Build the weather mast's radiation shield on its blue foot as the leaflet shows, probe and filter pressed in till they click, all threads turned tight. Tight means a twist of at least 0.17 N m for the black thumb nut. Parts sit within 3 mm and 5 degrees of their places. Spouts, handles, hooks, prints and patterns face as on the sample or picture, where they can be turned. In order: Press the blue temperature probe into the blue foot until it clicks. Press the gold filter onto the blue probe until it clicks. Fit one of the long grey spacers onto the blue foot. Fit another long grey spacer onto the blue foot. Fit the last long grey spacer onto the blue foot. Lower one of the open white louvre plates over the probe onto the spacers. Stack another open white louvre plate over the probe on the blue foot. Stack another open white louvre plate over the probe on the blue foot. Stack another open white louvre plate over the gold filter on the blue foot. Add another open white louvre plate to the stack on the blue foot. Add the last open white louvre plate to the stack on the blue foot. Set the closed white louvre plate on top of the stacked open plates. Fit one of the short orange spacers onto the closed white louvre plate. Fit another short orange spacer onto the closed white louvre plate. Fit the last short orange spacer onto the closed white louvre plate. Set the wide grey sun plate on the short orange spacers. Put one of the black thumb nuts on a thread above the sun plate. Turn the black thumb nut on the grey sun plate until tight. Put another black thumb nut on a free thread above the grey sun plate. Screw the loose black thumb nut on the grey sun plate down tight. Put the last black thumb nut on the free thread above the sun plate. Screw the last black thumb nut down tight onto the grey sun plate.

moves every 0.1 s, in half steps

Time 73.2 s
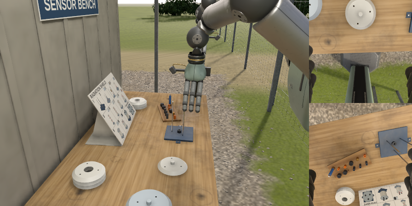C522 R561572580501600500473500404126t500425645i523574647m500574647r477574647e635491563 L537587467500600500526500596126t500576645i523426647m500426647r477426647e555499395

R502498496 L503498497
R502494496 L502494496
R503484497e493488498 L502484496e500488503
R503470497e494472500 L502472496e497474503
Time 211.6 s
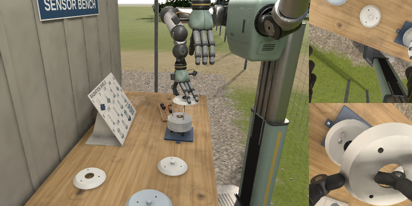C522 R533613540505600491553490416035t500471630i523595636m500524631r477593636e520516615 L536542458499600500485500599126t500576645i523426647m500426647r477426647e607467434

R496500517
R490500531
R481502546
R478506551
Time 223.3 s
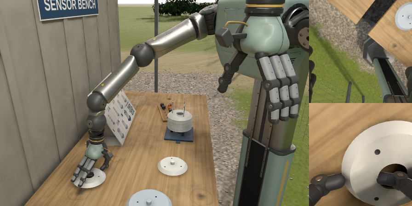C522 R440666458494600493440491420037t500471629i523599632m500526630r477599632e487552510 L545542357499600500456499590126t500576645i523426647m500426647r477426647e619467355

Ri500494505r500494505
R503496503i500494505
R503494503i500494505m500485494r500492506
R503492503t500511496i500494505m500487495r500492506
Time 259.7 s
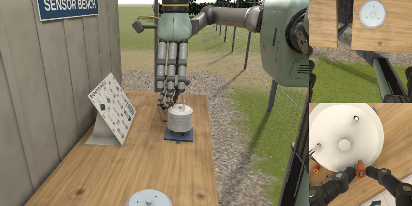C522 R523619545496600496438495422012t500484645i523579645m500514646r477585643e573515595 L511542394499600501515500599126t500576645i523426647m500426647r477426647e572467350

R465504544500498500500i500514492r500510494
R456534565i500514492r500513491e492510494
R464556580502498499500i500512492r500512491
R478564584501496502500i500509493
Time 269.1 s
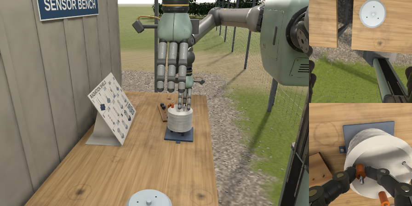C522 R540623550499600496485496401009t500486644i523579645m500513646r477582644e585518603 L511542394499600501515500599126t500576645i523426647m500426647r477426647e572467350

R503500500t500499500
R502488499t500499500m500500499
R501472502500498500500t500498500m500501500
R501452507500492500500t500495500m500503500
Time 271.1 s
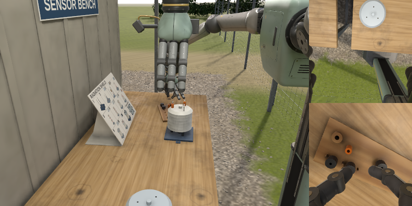C522 R525642623503600496566495425022t500479645i523597634m500519646r477602629e583527601 L511542394499600500515500599126t500576645i523426647m500426647r477426647e572467350

R492554539503486500500i500505495
R496538522503492500500
R501524510501494502500
hold
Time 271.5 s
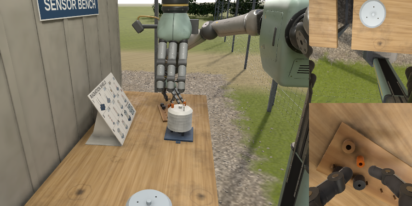C522 R524650627503600497571496430022t500479645i523598633m500519646r477602629e576535596 L511542394499600500515500599126t500576645i523426647m500426647r477426647e572467350

hold
R502498499
hold
hold
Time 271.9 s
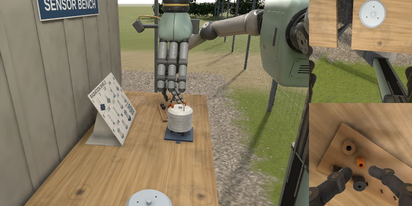C522 R524650628503600497571496430022t500479645i523598633m500519646r477602629e576536596 L511542394499600500515500599126t500576645i523426647m500426647r477426647e572467350

hold
R503496497
R503502497
R502510496
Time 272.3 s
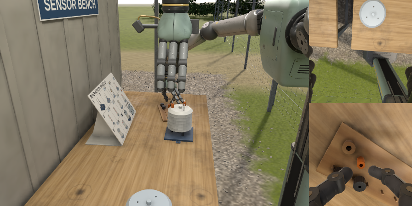C522 R523651627503600497571496430022t500479645i523598633m500519646r477602629e576536596 L511542394499600500515500599126t500576645i523426647m500426647r477426647e572467350

R503520495
R502526496e482524476
R503526497e483526475
R500518497501502502500
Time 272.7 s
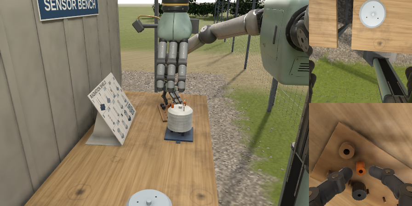C522 R523657627503600497571496430022t500479645i523598633m500519646r477602629e574540592 L511542394499600500515500599126t500576645i523426647m500426647r477426647e572466350

R503510497
hold
hold
hold
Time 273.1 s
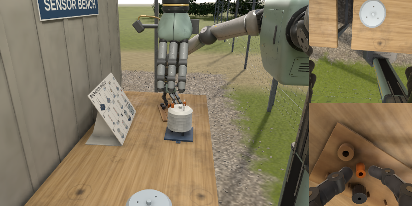C522 R523657627502600497571497429022t500479645i523598633m500519646r477602629e574541592 L511542394499600500515500599126t500576645i523426647m500426647r477426647e572467350

hold
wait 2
R502496496
hold
hold
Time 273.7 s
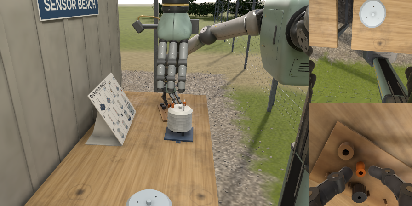C522 R523657627502600498571497429022t500479645i523598633m500519646r477602629e574541592 L511542394499600500515500599126t500576645i523426647m500426647r477426647e572467350

hold
R504500499t500503500m500497500
R504500499500498500500t500504500m500496500
R503500497t500504500m500496500
Rt500504500m500496500
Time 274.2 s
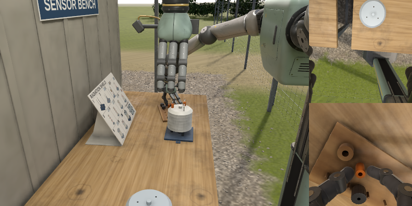C522 R523658627502600497571497430016t500482645i523598633m500516646r477602629e574541592 L511542394499600500515500599126t500576645i523426647m500426647r477426647e572467350

Rt500504500m500496500
Rt500502500m500499500
R502494499t500504499i500504496m500494498r500499501
R503490497t500508497i500501499m500487495r500497503
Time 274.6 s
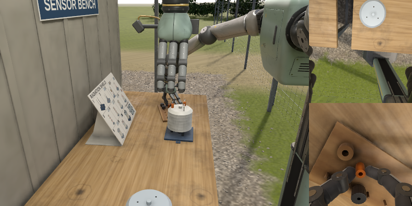C522 R523658627502600497571497430011t500485645i523598633m500514646r477602629e574541592 L511542394499600500515500599126t500576645i523426647m500426647r477426647e572467350

R503480497t500512495i500498502m500481491r500495504
R503468492i500496503m500483492r500494505
R508448469500498500500t500512495i500495504m500483492r500494505
R512430444500496500500i500495503r500494505
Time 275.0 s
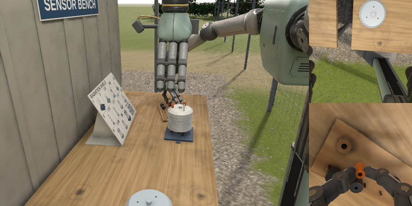C522 R524651624502600498572497430007t500486644i523594637m500511646r477596634e577534597 L511542394499600500515500599126t500576645i523426647m500426647r477426647e572467350

R513420424500494500500i500495503r500493505
R514424413499492498500r500493504
R515430405499492498500i500494503r500493504
R515436402499492498500i500494504r500493504e519466513
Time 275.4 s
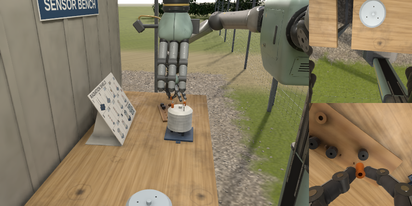C522 R526635606502600498575497434007t500486644i523588640m500511646r477588640e588523604 L512542394499600500515500599126t500576645i523426647m500426647r477426647e572466350

R515442402499490498500i500493504r500493504e511470506
R517444398499490498500i500495503r500493504e504474502
R518448396499490498500i500498501r500493503e497480500
R518450393500490500500e488482492
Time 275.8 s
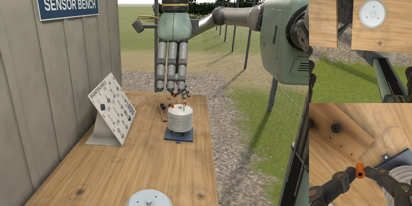C522 R529623585503600498580497440007t500486644i523582644m500511646r477581644e590517606 L511542394499600500515500599126t500576645i523426647m500426647r477426647e571466350

R518456393500490500500
R516458390499490498500
R517462392499492498500
R517464392499492498500
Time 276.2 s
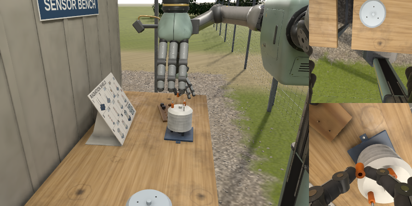C522 R533614562503600499584497445007t500486644i523582644m500511646r477577645e585514603 L511542394499600500515500599126t500576645i523426647m500426647r477426647e572466350

R517468392499490498500e446482465
R517474395499490498500e440464459
R516480409e447468461
R513486427500496500500e454484463
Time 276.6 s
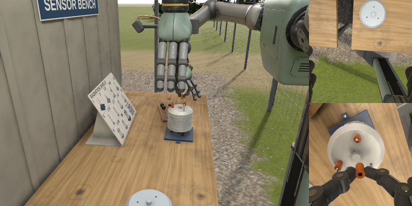C522 R535608540503600499587497450007t500486644i523582644m500511646r477577645e574508595 L511542394499600500515500599126t500576645i523426647m500426647r477426647e572466350

R509498452498494501500e470498475
R506504473
hold
R503500500499500498500
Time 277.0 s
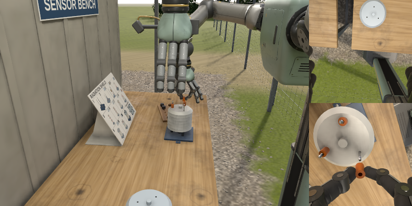C522 R536609532503600498588497453007t500486644i523582644m500511646r477577645e570508592 L511542394499600501515500599126t500576645i523426647m500426647r477426647e572466350

hold
hold
hold
hold
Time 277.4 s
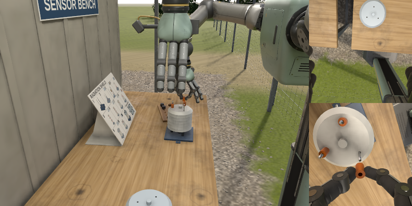C522 R536609532504600498588496452007t500486644i523582644m500511646r477577645e569508592 L511542394499600501515500599126t500576645i523426647m500426647r477426647e572466350

R503500503
hold
R503500503
hold
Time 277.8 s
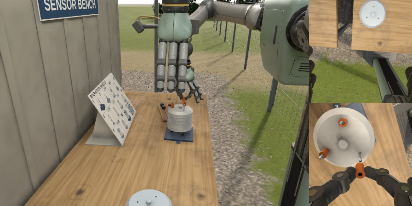C522 R536609533504600498588496453007t500486644i523582644m500511646r477577645e570508592 L511542394499600501515500599126t500576645i523426647m500426647r477426647e572466350

hold
hold
R503504500
R506508500
R506510500
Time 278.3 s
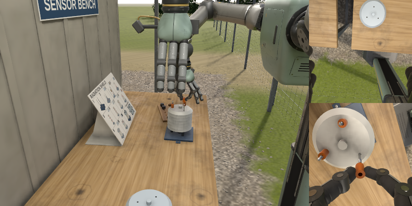C522 R537610533503600498588496453007t500486644i523582644m500511646r477577645e570509592 L511542394499600501515500599126t500576645i523426647m500426647r477426647e572466350

R504508502
R503508500
R503506500
R503508500
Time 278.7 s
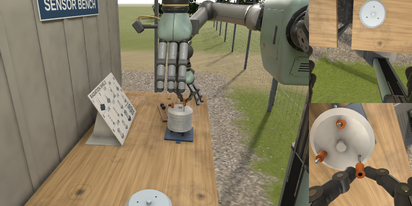C522 R537612533504600498588496453007t500486644i523582644m500511646r477577645e569510592 L511542394499600501515500599126t500576645i523426647m500426647r477426647e572466350

R503510500
R503510500
R501510502
hold
